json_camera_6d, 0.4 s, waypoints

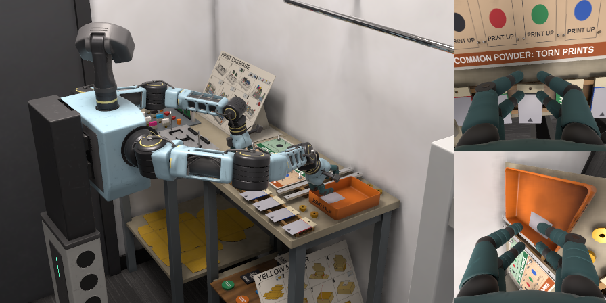R 326 100 1920, 50 41 76, -48 86 -15, 21, tips 19 -19 131, 19 18 131, -19 17 131, -19 -17 131. L 62 43 2141, 17 85 50, 43 39 -81, 19, tips 19 18 131, 19 -18 131, -19 -18 131, -19 18 131. Base. Camera 1018, -2 -90 -44
{"right": {"position": [0.326, 0.100, 1.920], "rotation": [0.717, 0.294, -0.632, -0.483, 0.864, -0.146], "gripper": 0.021, "thumb": [0.019, -0.019, 0.131], "index": [0.019, 0.018, 0.131], "middle": [-0.019, 0.017, 0.131], "ring": [-0.019, -0.017, 0.131]}, "left": {"position": [0.062, 0.043, 2.141], "rotation": [0.885, -0.354, 0.301, 0.433, 0.394, -0.811], "gripper": 0.019, "thumb": [0.019, 0.018, 0.131], "index": [0.019, -0.018, 0.131], "middle": [-0.019, -0.018, 0.131], "ring": [-0.019, 0.018, 0.131]}, "base": [0.000, 0.000, 0.000]}

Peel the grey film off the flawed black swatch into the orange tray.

{"right": {"position": [0.177, 0.083, 1.940], "rotation": [0.747, 0.277, -0.604, -0.488, 0.846, -0.216], "gripper": 0.020, "thumb": [0.019, -0.018, 0.131], "index": [0.019, 0.018, 0.131], "middle": [-0.019, 0.018, 0.132], "ring": [-0.019, -0.018, 0.132]}, "left": {"position": [0.061, 0.043, 2.140], "rotation": [0.885, -0.355, 0.301, 0.433, 0.394, -0.811], "gripper": 0.019, "thumb": [0.019, 0.018, 0.131], "index": [0.019, -0.018, 0.131], "middle": [-0.019, -0.018, 0.131], "ring": [-0.019, 0.019, 0.132]}, "base": [0.000, 0.000, 0.000]}
